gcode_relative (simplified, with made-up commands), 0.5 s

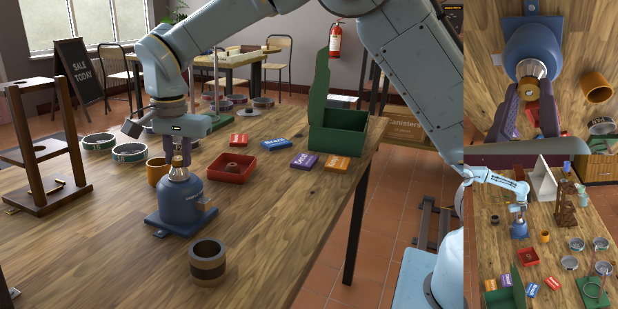R 601 109 133, 1 0 -100, 98 20 1, 25. Camera 181 582 401, 48 -79 -39, -86 -52 -1

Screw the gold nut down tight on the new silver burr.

G91 G1 X-4.5 Y-10.9 Z-0.3 A-0.1 B0.4 C-59.7 S15.4
